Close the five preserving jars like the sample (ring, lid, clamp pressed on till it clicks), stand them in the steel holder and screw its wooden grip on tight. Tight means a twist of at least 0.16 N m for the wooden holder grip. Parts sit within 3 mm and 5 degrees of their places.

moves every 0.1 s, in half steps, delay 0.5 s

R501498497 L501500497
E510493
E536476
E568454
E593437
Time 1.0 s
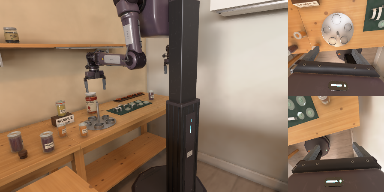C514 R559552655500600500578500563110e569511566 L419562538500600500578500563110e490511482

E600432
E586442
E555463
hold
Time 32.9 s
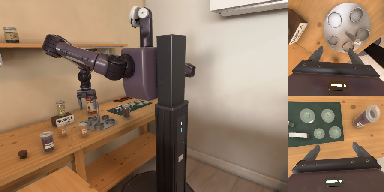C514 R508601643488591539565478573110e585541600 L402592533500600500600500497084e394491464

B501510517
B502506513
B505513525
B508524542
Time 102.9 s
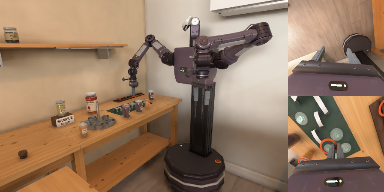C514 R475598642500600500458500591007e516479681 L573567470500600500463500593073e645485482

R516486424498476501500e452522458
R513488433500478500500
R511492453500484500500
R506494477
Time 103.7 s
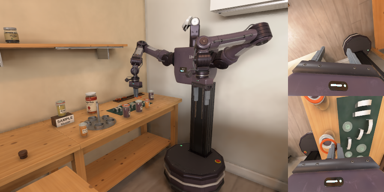C514 R482592604500600501424499566007e495490668 L573567470500600500463500593073e645485482

hold
hold
hold
R501498504
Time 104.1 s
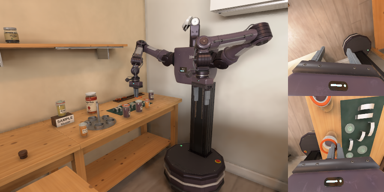C514 R482592603500600501424499565007e495490668 L573567470500600500463500593073e645485482

hold
hold
R501510502
R501522502497500499500
R503524501
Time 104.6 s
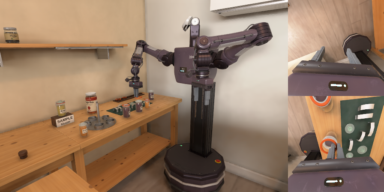C514 R482592603500600501424499565007e495490668 L573567470500600500463500593073e645485482

R503518501
R501512502
R503508501
R503504501
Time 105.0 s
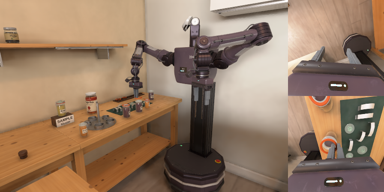C514 R482595603500600500424500565007e494491668 L573567470500600500463500593073e645485482

hold
hold
R503500501500500500513
hold
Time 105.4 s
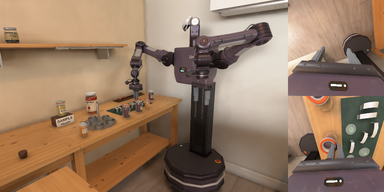C514 R482598603500600500424500565007e494492667 L573567470500600500463500593073e645485482

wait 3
R504502501500500500500
R504492501
R504468501
R494464521500508500500
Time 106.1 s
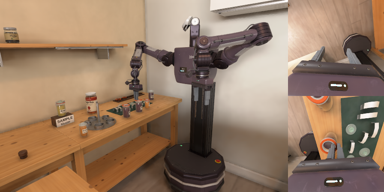C514 R481598603500600500424500565015e494492667 L573567470500600500463500593073e645485482

R481486554500520500500e527518548
R474508577500526500500e537500545
R466516592500532500500e545468530
R462518602500536500500e546458519
